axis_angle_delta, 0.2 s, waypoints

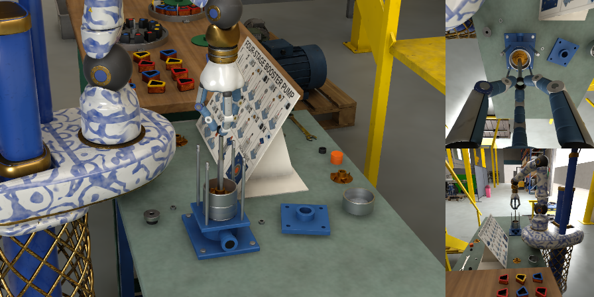R 194 -287 276, 0 0 -100, 71 -70 0, 15, tips 0 -15 147, 14 8 146, -14 8 146. Base. Camera -505 -1480 958, 45 76 -47, 87 -50 2

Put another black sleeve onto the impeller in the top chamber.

position: 0.0 0.0 -2.5; gripper: 0.0; thumb: 0.0 0.8 -0.4; index: -1.1 -0.6 -0.5; middle: 1.0 -0.7 -0.5
base: 0.0 0.0 0.0
